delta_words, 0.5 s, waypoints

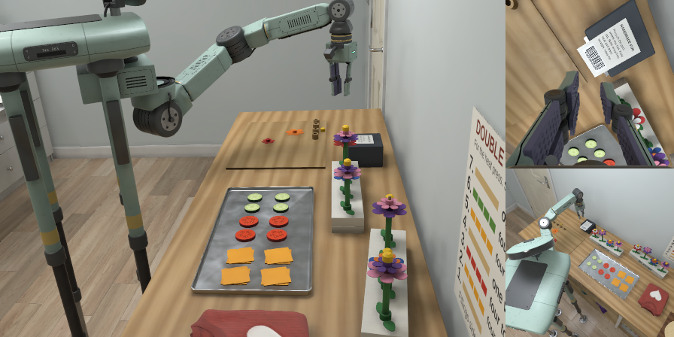R 251 436 1582, 0 100 0, 77 0 -64, 24. Base. Camera 1479, -3 40 92, 100 7 0

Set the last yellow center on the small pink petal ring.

R right 0 B504517535
